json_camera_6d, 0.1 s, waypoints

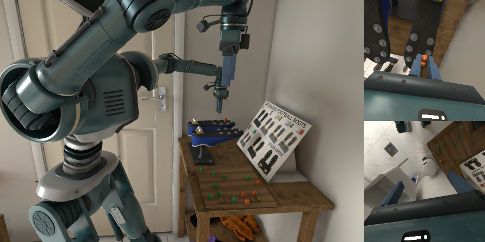R 126 -116 653, -2 95 32, 28 -30 91, 110. L 207 -59 1349, -1 95 30, -12 -30 95, 17. Base. Camera 583, 2 -95 -32
{"right": {"position": [0.126, -0.116, 0.653], "rotation": [-0.959, -0.108, 0.261, 0.282, -0.300, 0.911], "gripper": 0.110}, "left": {"position": [0.207, -0.059, 1.349], "rotation": [-0.993, 0.024, -0.113, -0.115, -0.304, 0.946], "gripper": 0.017}, "base": [0.000, 0.000, 0.000]}

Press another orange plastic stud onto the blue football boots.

{"right": {"position": [0.126, -0.116, 0.653], "rotation": [-0.959, -0.109, 0.261, 0.282, -0.300, 0.912], "gripper": 0.110}, "left": {"position": [0.210, -0.052, 1.364], "rotation": [-0.994, 0.027, -0.104, -0.107, -0.316, 0.943], "gripper": 0.000}, "base": [0.000, 0.000, 0.000]}
